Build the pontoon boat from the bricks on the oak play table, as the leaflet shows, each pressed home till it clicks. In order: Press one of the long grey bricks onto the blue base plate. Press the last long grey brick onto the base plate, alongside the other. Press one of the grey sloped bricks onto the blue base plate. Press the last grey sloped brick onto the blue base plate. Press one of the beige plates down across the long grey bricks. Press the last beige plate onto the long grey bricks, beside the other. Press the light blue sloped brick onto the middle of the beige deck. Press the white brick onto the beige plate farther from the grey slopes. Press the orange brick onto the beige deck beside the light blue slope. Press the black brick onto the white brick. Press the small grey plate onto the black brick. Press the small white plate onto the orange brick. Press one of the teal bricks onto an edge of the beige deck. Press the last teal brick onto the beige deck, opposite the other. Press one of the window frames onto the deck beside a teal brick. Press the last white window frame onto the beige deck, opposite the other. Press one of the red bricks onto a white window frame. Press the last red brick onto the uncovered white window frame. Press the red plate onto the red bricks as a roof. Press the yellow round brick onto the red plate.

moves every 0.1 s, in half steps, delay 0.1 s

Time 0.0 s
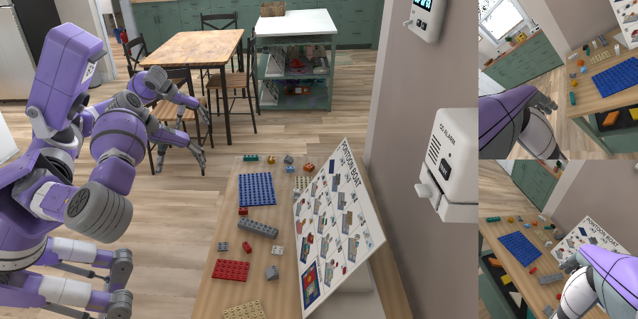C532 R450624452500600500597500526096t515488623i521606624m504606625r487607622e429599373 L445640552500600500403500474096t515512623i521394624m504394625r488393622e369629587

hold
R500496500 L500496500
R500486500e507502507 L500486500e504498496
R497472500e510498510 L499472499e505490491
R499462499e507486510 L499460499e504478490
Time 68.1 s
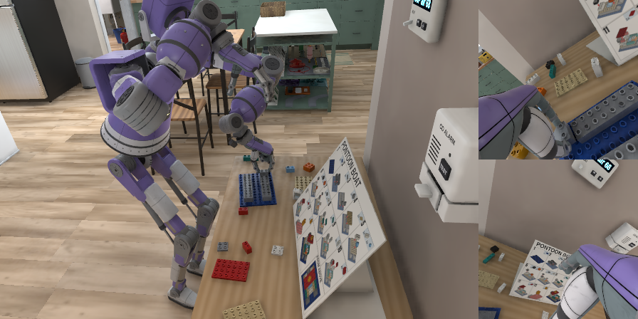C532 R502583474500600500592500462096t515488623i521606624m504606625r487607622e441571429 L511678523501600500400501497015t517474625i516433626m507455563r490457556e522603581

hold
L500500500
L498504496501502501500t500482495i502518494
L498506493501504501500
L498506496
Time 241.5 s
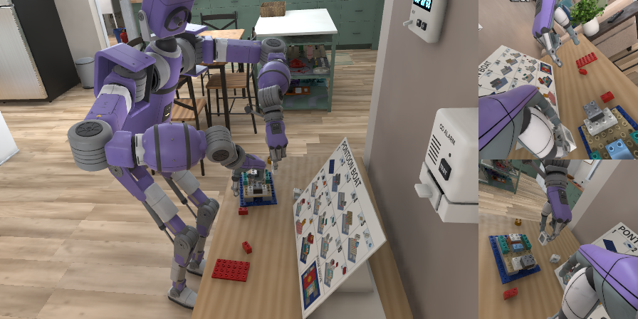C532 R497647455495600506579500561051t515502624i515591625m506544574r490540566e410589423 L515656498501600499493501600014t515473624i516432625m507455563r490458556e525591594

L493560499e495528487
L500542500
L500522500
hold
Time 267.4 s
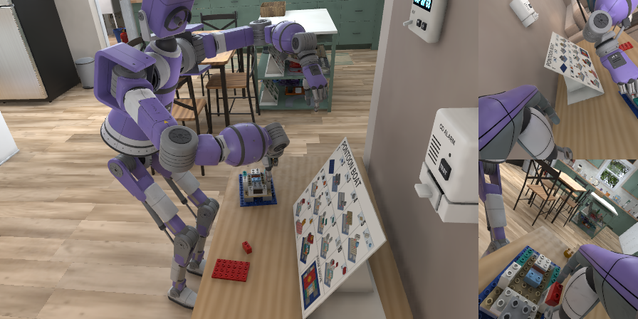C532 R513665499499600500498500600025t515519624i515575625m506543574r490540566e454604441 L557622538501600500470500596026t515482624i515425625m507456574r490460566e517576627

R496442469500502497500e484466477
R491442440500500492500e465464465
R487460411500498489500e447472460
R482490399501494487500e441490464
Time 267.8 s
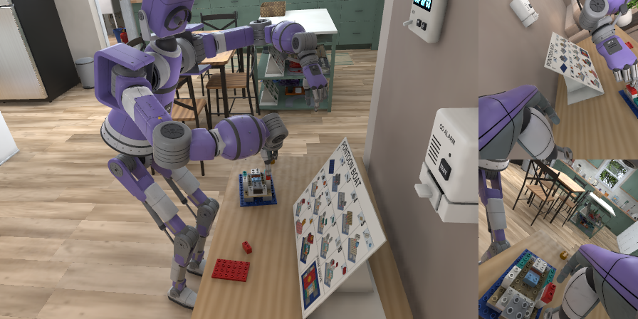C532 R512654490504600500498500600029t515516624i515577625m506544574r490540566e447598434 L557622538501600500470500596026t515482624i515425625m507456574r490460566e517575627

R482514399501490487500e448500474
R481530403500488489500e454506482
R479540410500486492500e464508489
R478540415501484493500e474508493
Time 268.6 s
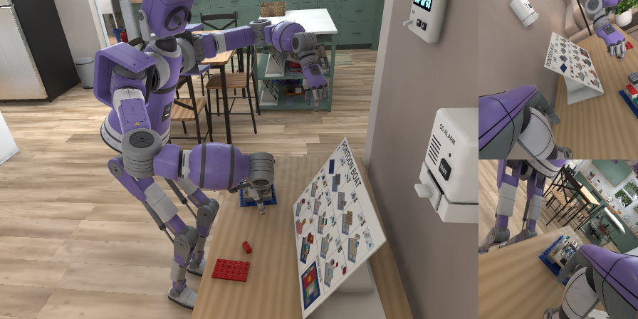C532 R501667448512599503473500596029t515516624i515577625m506544574r490540566e436600430 L556622538501600500470500596026t515482624i515425625m507456574r490460566e517575627

R462520421492470517500
R466518431492472517500
R477520454492482512500
R488524478495490506500e517502508
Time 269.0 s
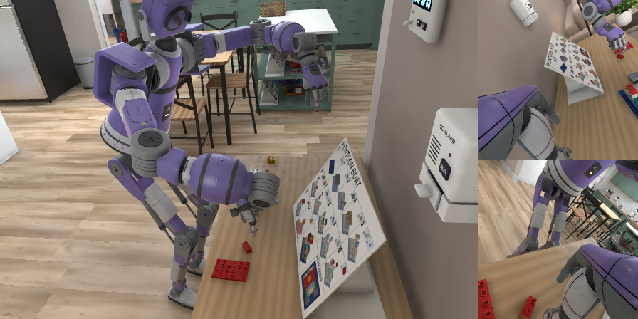C532 R494670434502600501457499590029t515516624i515577625m506544574r490540566e442601432 L557622538501600500470500596026t515482624i515425625m507456574r490460566e517575627

R495518493
hold
R501500499499500501500
hold
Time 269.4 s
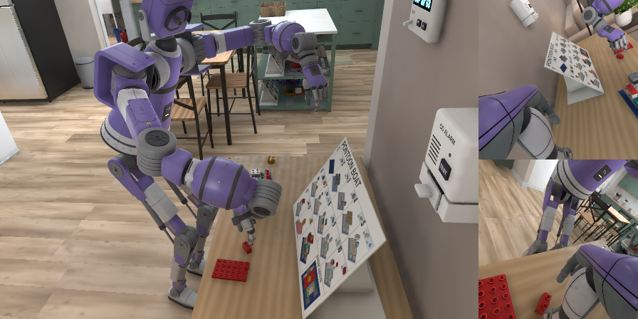C532 R493673432500600500455500589029t515516624i515577625m506544574r490540566e443601433 L557622538501600500470500596026t515482624i515425625m507456574r490460566e517575627

hold
R501510501
R501524501
R503536500
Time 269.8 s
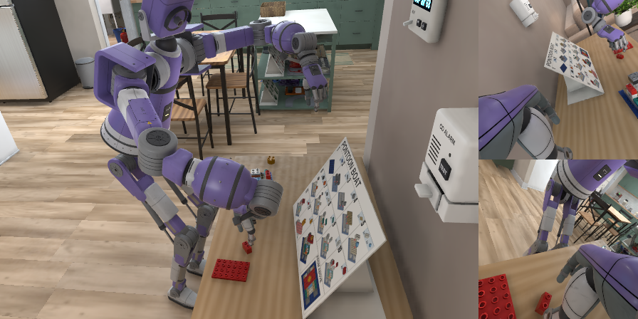C532 R493675432500600500455500589029t515516624i515577625m506544574r490540566e444603434 L556622538501600500470500596026t515482624i515425625m507456574r490460566e517575627

R503542500
R501536499
R500528500
R500514500
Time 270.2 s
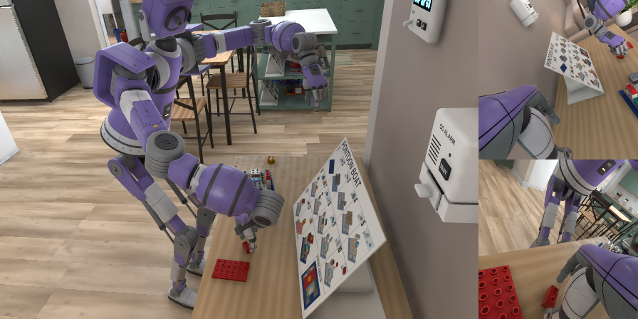C532 R493682432500600500455500589029t515516624i515577625m506544574r490540566e447607437 L557622538501600500470500596026t515482624i515425625m507456574r490460566e517575627

hold
hold
Rt500505500i500496500
hold
R500500500t500505500i500495500
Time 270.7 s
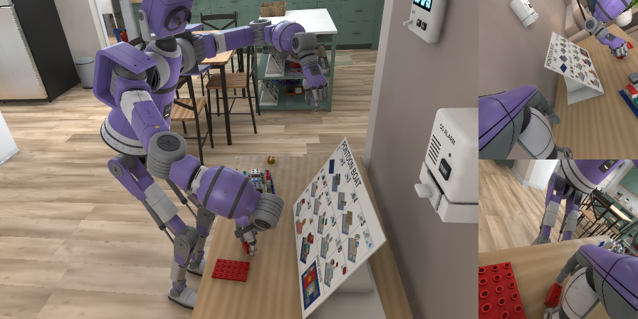C532 R493683432500600500455500589024t515520624i515574625m506544574r490540566e447607437 L557622538501600500470500596026t515482624i515425625m507456574r490460566e517575627

Rt500504500i500496500
Rt500503500i500496500
Rt500503500i500496500
Rt500503500i500496500
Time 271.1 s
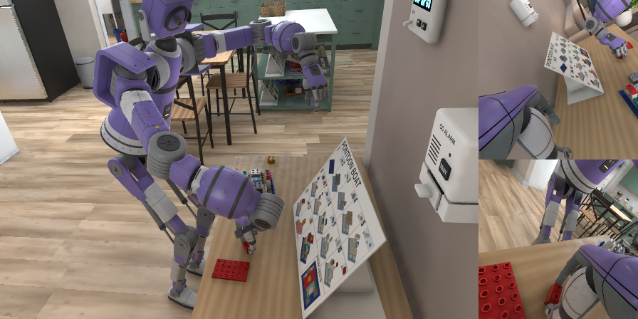C532 R493683432500600500455500589017t515524624i515569626m506544574r490540566e447607437 L557622538501600500470500596026t515482624i515425625m507456574r490460566e517575627

Rt500503500i500496500
Rt500502500i500497500
Rt501508498i501491498m500500498r500500498
Rt501515496i502485495m500500497r500500497
Rt501516496i502484495m500500497r500500497
Rt501517496i502484495m500500497r500500497
Rm500500497r500500497
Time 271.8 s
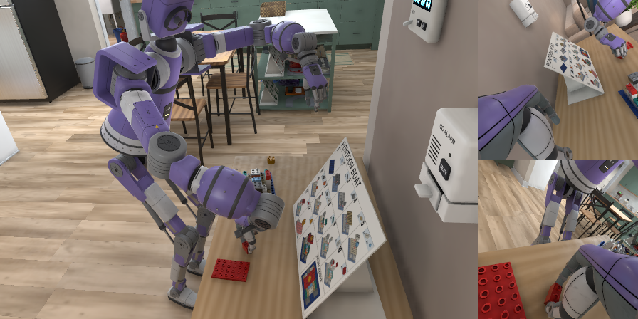C532 R493683432500600499455500589015t515525624i516566625m507544570r490540562e447607437 L557622538501600500470500596026t515482624i515425625m507456574r490460566e517575627

Rm500500497r500500497
Rm500500497r500500497
hold
R500490500m500500497r500501498
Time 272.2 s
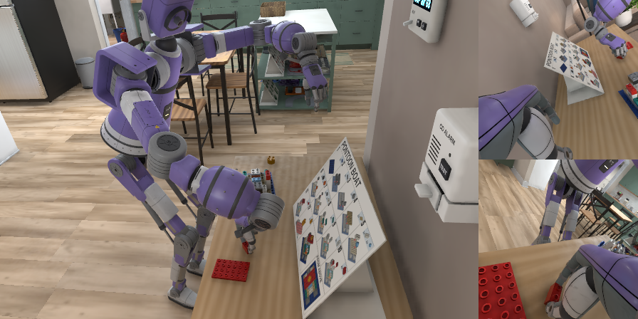C532 R493683432500600500455500589015t515525624i515566625m507544567r490540559e447607437 L557622538501600500470500596026t515482624i515425625m507456574r490460566e517575627

R500470500
R499464510501506499500
R495472528501516496500m500501498r500501499
R493484546501522496500e449488472
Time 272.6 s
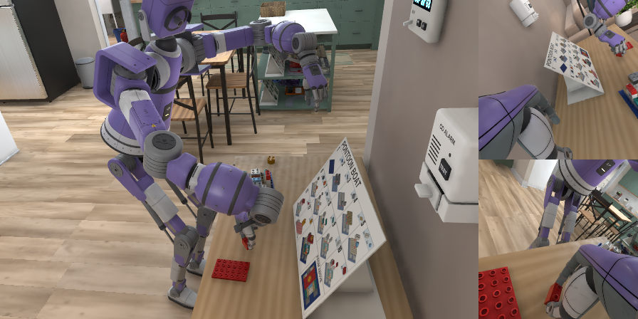C532 R493678434501600500457501590015t515525624i515566625m507544564r490541557e442604433 L557622538501600500470500596026t515482624i515425625m507456574r490460566e517575627

R494488560503526494500e448488474
R497484568504526493500r499501499 Le499490501
R500470571504524493500
R503452573504522493500
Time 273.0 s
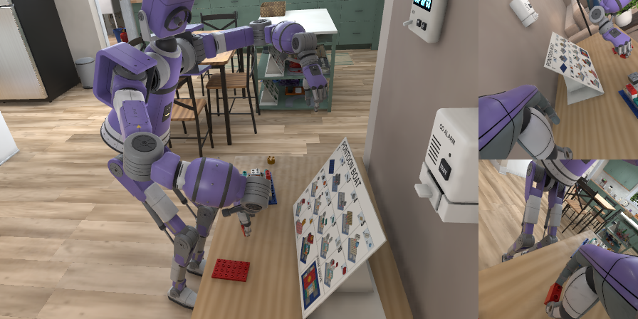C532 R493674447505600500474501597015t515525624i515566625m507545563r490543556e431601428 L557622538501600500470500596026t515482624i515425625m507456574r490460566e517574627

R504440578504520493500
R506436582503516494500
R506438585503516494500
R505448586503514497500e501482496
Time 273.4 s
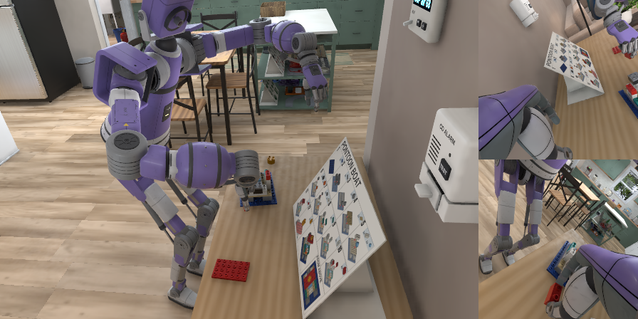C532 R494660466510599500489501599015t515525624i515566625m507545563r489543556e426598426 L557622538501600500470500596026t515482624i515425625m507456574r490460566e517574627

R504458590501512501500
R502478595500508506500
R498496602500506511500
R495514599501504514500
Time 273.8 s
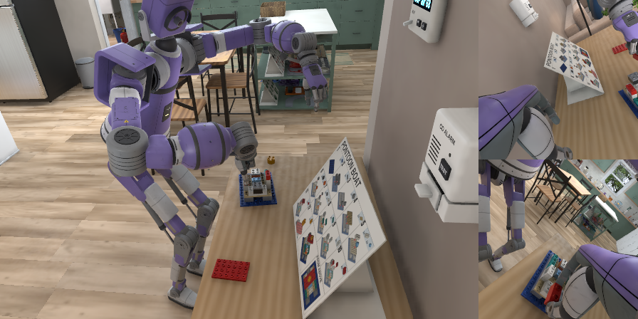C532 R495655483508600499496501600015t515525624i515566625m507545563r489543556e432597428 L556622538501600500470500596026t515482624i515425625m507456574r490460566e517574627

R495526582499502513500
R497532557500500508500
R498534526
R500528506e506506505
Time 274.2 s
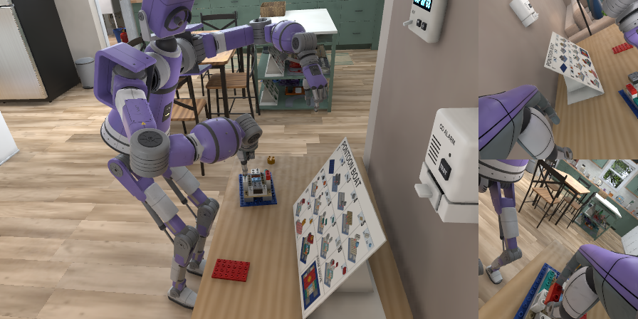C532 R494660499499600499497501600015t515525624i515566625m507545563r489543556e440602432 L557622538501600500470500596026t515482624i515425625m507456574r490460566e517574627

hold
R500502500500500500500
hold
hold
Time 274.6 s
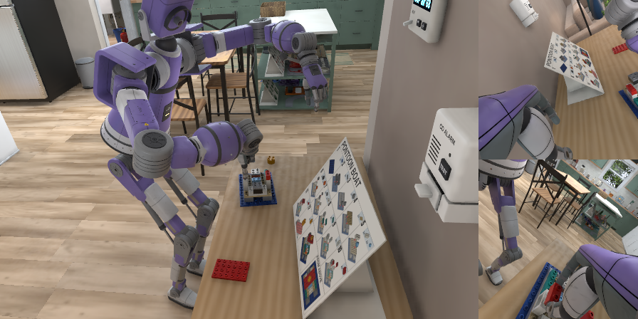C532 R494663499499600499497501600015t515525624i515566625m507545563r489543556e440602432 L557622538501600500470500596026t515482624i515425625m507456574r490460566e517574627

R499504499
R499506499
R499508499
R499506499
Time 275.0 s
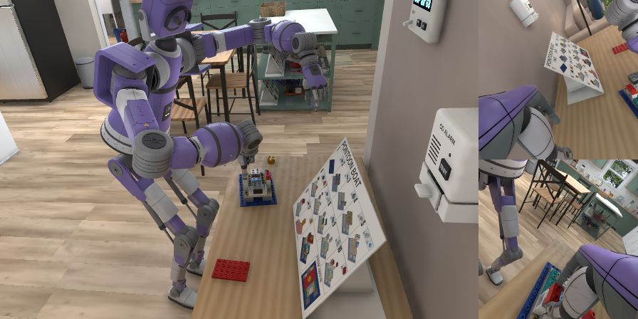C532 R493664498499600499497501600015t515525624i515566625m507545563r489543556e440603432 L557622538501600500470500596026t515482624i515425625m507456574r490460566e517574627

R500506500
R500508500
R500510500
R500510500
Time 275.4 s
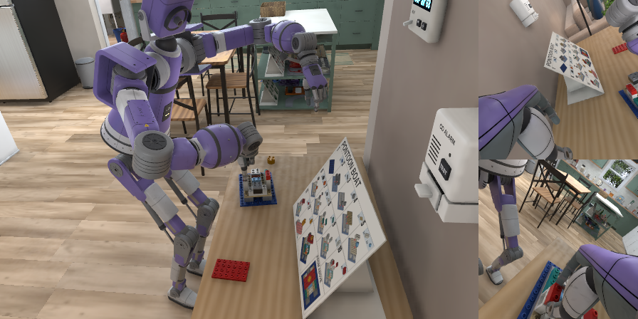C532 R493665498499600499497501600015t515525624i515566625m507545563r489543556e440603432 L557622538501600500470500596026t515482624i515425625m507456574r490460566e517574627

R499512501
R497514500
hold
hold
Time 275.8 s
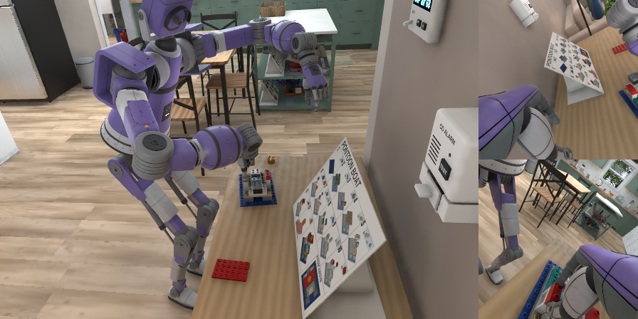C532 R493666498500600499497501600015t515525624i515566625m507545563r489543556e440604432 L556622538501600500470500596026t515482624i515425625m507456574r490460566e517574627

R500506500
R500500500t501513497i502489497
Rt500504499i500496499
Rt500499500i500501500
Rt500499500
Rt500498500i500501500
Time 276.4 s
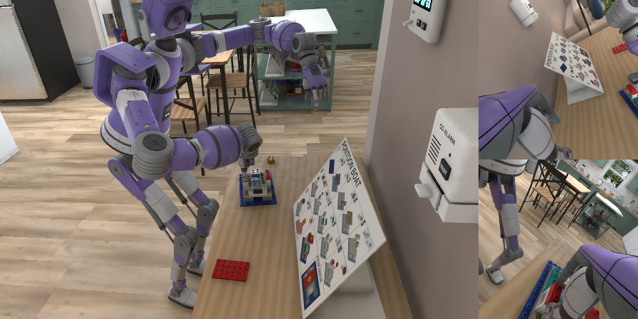C532 R493666498499600499497501600018t515523624i515568625m507545563r489543556e440604432 L556622538501600500470500596026t515482624i515425625m507456574r490460566e517574627

R500500500t500498500i500502500
Rt500495500i500506500m500500502r500499502
Rm500499506r500499505
Ri500504500r501497506
Rm500500506r501498506
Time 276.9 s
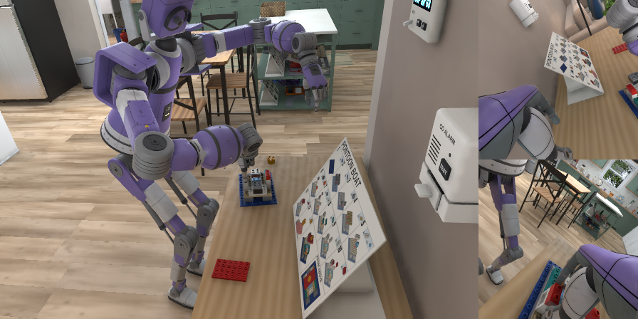C532 R493666498499600499497501600025t515519624i515574625m507544568r490541560e440604432 L557622538501600500470500596026t515482624i515425625m507456574r490460566e517574627

R500498500m500500506r500499505
R500490500r500500503
R500480500r500500502
R500466500
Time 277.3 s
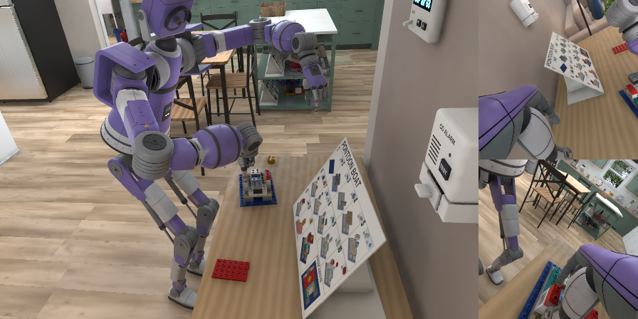C532 R493664498499600499497501600026t515518624i515575625m507544574r490540565e440603432 L557622538501600500470500596026t515482624i515425625m507456574r490460566e517574627

R500456500
R500468500499500499500
hold
Ri500501500
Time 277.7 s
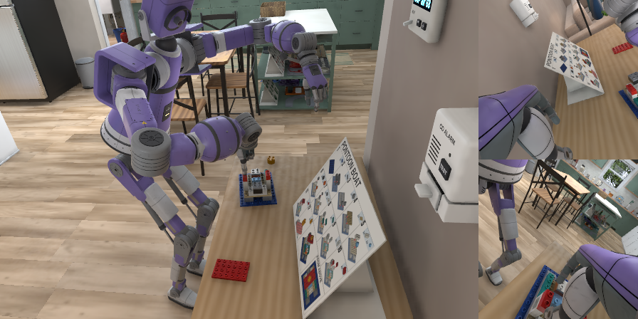C532 R493658498500600498497502600026t515518624i515575625m507544574r490540566e440600431 L557622538501600500470500596026t515482624i515425625m507456574r490460566e517574627

hold
R500500500
Rt500497501i500504501
Rt500488502i499514502
Rt500478500i500523500
Rt500475498i500523497
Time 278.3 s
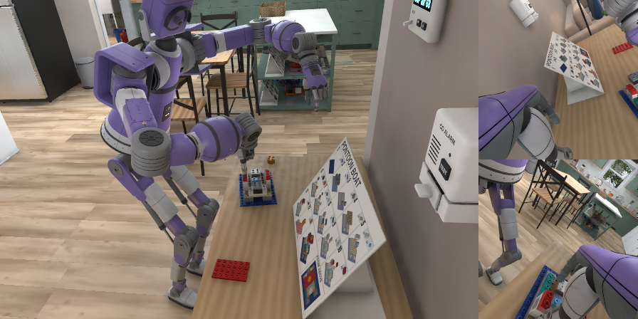C532 R493658498500600498497502600040t515510626i514586627m507544574r490540566e440600431 L557622538501600500470500596026t515482624i515425625m507456574r490460566e517574627

Ri501515497
Rt500491498
hold
hold
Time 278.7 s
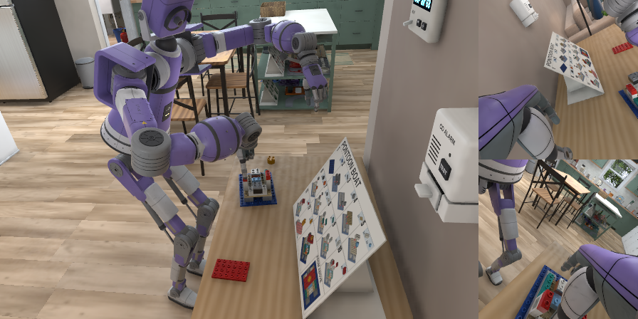C532 R493658498500600498497502600072t515488623i515606624m507544574r490540566e440600431 L557622538501600500470500596026t515482624i515425625m507456574r490460566e517574627

R504492484t501502501i500497501
R506482464t501508502i500492502
R510474439500502500500t500512501i500489501
R512476419500504500500t500513500i500488499
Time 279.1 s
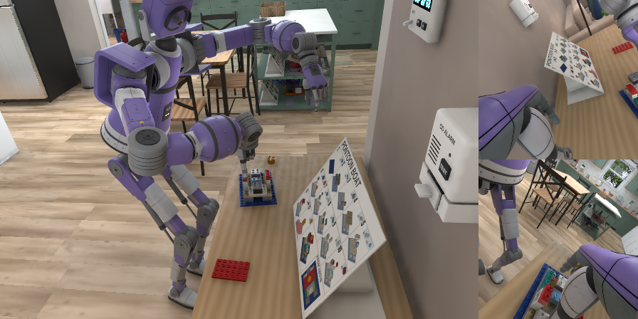C532 R494655491500600498498502600061t515494624i515597626m507544574r490540566e437598429 L557622538501600500470500596026t515482624i515425625m507456574r490460566e517574627

R508492406501508499500t500509500i500489493e464482483
R503514399501514499500i500488485e455488483
R497532397500518500500t500501497i500495492e457496488
R495544400500518503500t500506492i500497492
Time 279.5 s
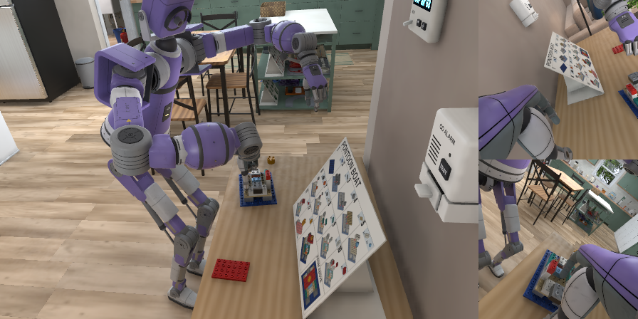C532 R495657468500600499508501600043t516505624i515582614m507544574r490540566e428596426 L556622538501600500470500596026t515482624i515425625m507456574r490460566e517574627

R493548404501518501500t500509485
R491548404500516500500t500508494i500497499
R488544401499514499500t499498501i500499500
R482540402497512500500t500500497
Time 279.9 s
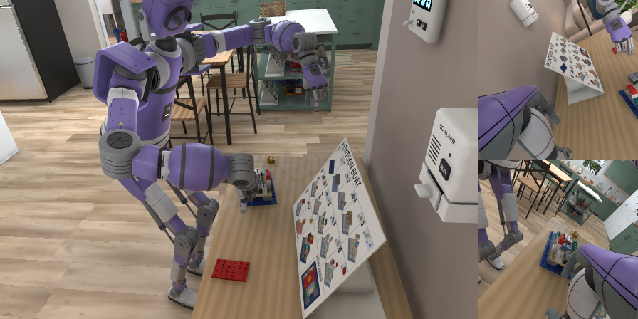C532 R493666450500600500518500598034t516512616i515579611m507544574r490540566e422598426 L557622538501600500470500596026t515482624i515425625m507456574r490460566e517574627

R478534400499508501500t500502497i500498499e493502499
R476526402500504500500t500508497i501494499m500500498r500500498
R472518401t499500499i500500499m500500501r500501500
R468516408500498500500t500502499i500498499m500500499r500500499
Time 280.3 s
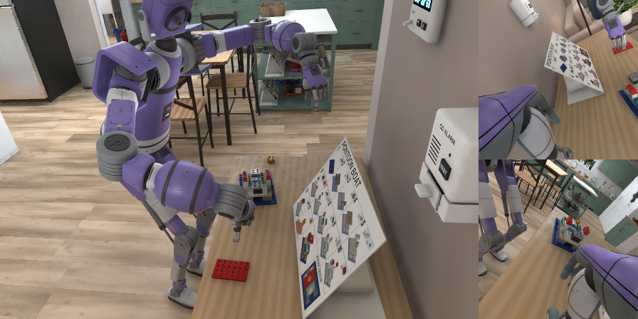C532 R487672429500600501522499598028t515516612i516576610m507544573r490540565e421599426 L557622538501600500470500596026t515482624i515425625m507456574r490460566e517574627

R473512418499496501500t500497497i499504500m500500501r500500501
R477514430499496501500
R487518455
R494520480
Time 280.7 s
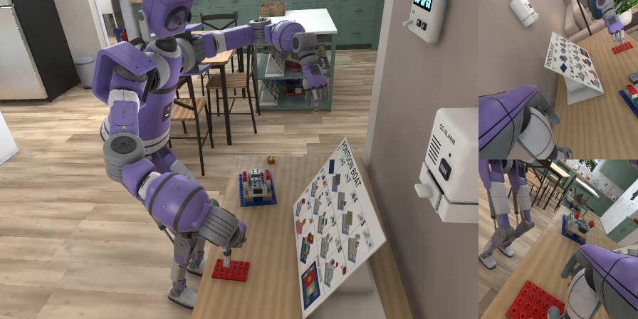C532 R482675414500600501520499598033t515514609i515579610m507544574r490540566e426602427 L557622538501600500470500596026t515482624i515425625m507456574r490460566e517574627

R497514494
hold
hold
hold
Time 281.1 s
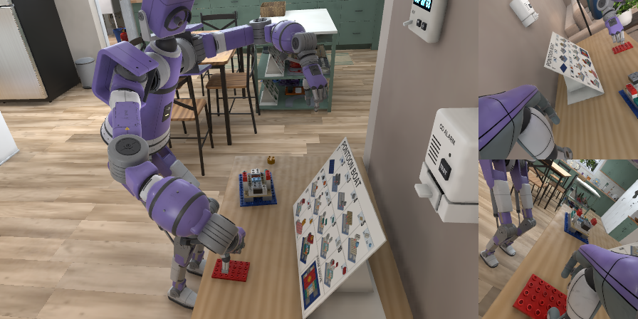C532 R482677414499600500520500598033t515513609i515580610m507544574r490540566e427603428 L557622538501600500470500596026t515482624i515425625m507456574r490460566e517574627

R501512499499498499500
R503524497
R503536497
R501542499
R500538500
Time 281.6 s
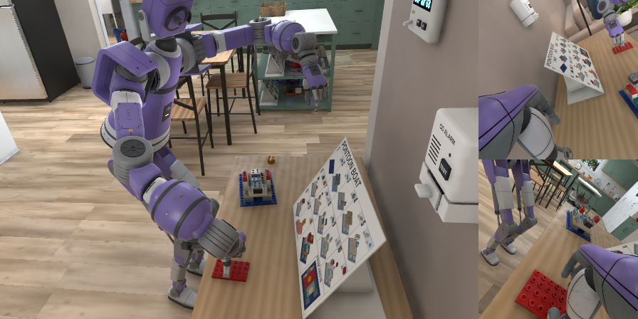C532 R482682413500600500519500598033t515513609i515580610m507544574r490540566e431606430 L557622538501600500470500596026t515482624i515425625m507456574r490460566e517574627

R500528500
R500514500
hold
R500504500
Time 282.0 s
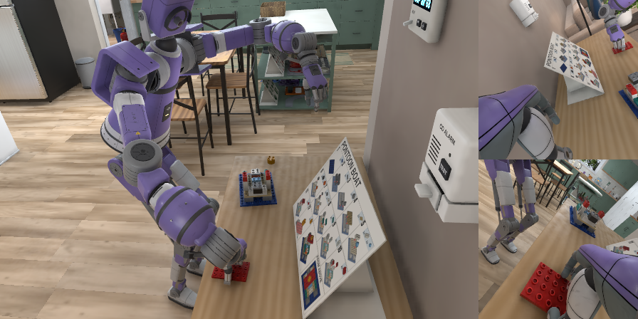C532 R482687413500600500519500598033t515513609i515580609m507544574r490540566e433608431 L556622538501600500470500596026t515482624i515425625m507456574r490460566e517574627

hold
Rt501505498i500499500
hold
hold
Rt499500501i500498500
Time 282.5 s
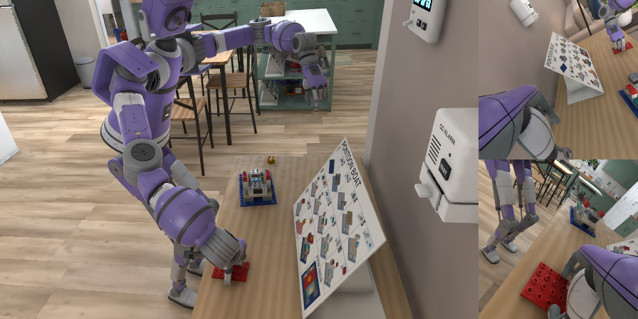C532 R482687413500600500519500598031t516516608i515580609m507544574r490540566e433608432 L556622538501600500470500596026t515482624i515425625m507456574r490460566e517574627

Rt500503500i501495499m500500498r500500498
Rt500505500i501493499m500500497r500500497
Rm500500497r500500497
Rt500505499m500500497r500500497
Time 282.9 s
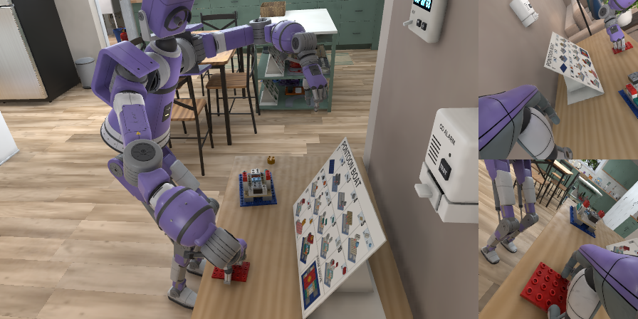C532 R483687413500600500519500598031t516516608i516579609m507544571r490540563e433608432 L556622538501600500470500596026t515482624i515425625m507456574r490460566e517574627

Rm500500497r500500497
Rm500500497r500500497
hold
R499498499m500500497r500501497
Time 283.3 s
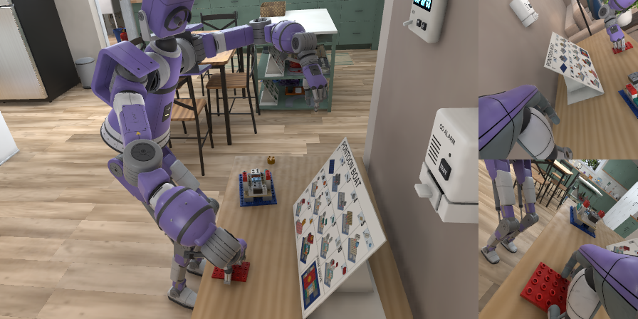C532 R483687413500600500519500598031t516516608i516579609m507544567r490540559e433608432 L556622538501600500470500596026t515482624i515425625m507456574r490460566e517574627

R499492499e497488494
R501486499m500500497r500501498
R500482500
R500480503m500501498r500501499
